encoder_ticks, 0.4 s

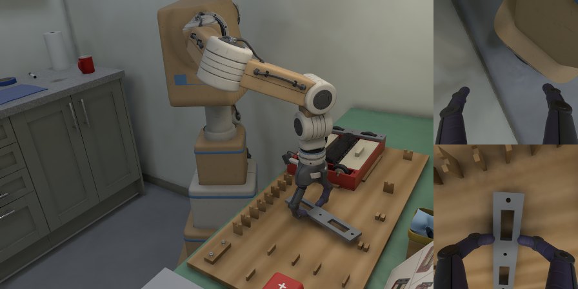R joints 99 77 -122 100 -65 -3 70, 289 -515 849, 0 0 -100, 74 67 0, 35, tips 0 -25 130, 0 26 129. L joints -16 12 -16 38 -4 -14 60, 47 332 463, 9 0 -100, -76 -65 -7, 126, tips 0 75 146, 0 -74 147. Torso joints 529. Base. Camera 206 -1272 1409, -16 89 -43, 99 13 -9
3170,2929,657,3188,1306,2015,2840,35,0,-25,130,0,26,129,1861,2179,1869,2484,1997,1893,2734,126,0,75,146,0,-74,147,529,0,0,2048

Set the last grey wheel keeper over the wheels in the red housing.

3195,2940,674,3201,1266,2021,2844,20,0,-11,123,0,4,118,1861,2179,1869,2483,1997,1893,2734,126,0,75,146,0,-74,147,529,0,0,2048
